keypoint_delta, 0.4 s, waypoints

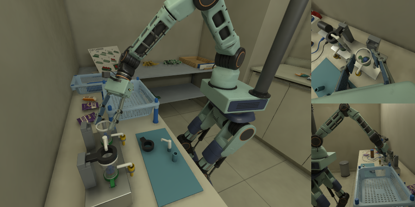R -189 338 444, -30 73 -62, -92 -5 39, 57. Base. Camera 509, 1 49 87, 100 -3 0

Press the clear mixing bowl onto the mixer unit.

R496506509495490495512496488 B500500500
